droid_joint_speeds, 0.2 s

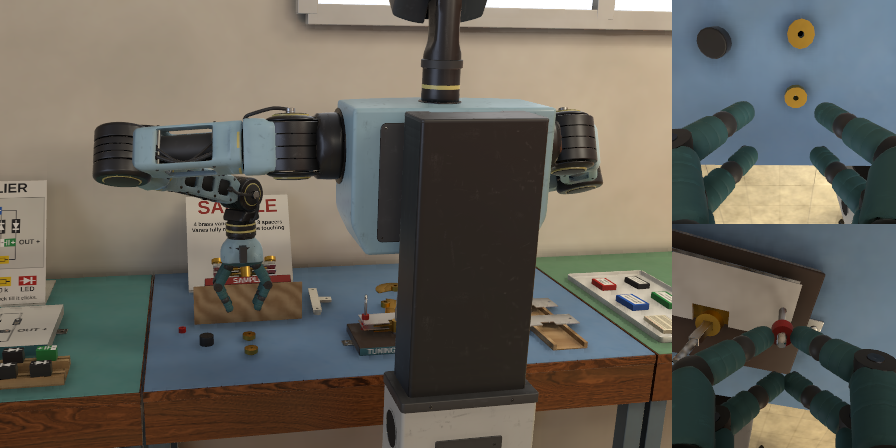R joints 68 37 -96 116 -110 83 -24, 340 -94 91, -9 -2 -100, 26 -97 0, 10, tips 19 -14 130, 19 12 130, -19 7 128, -19 -6 128. L joints 79 80 -107 127 -105 73 -40, 324 299 108, -9 0 -100, 0 -100 0, 40, tips 18 28 131, 19 -28 131, -19 -28 131, -19 28 131. Torso joints 757. Base. Camera -1119 403 666, 95 -19 -26, -19 -98 2

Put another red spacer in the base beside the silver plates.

[-0.07, -0.02, -0.05, -0.08, -0.08, -0.08, -0.03, 1.00, 0.000, 0.000, 0.000, 0.000, 0.000, 0.000, 0.000, 0.000, 0.000, 0.000, 0.000, 0.000, 0.00, 0.00, 0.00, 0.00, 0.00, 0.00, 0.00, 0.64, 0.000, 0.000, 0.000, 0.000, 0.000, 0.000, 0.000, 0.000, 0.000, 0.000, 0.000, 0.000, 0.000, 0.000, 0.000, 0.00]
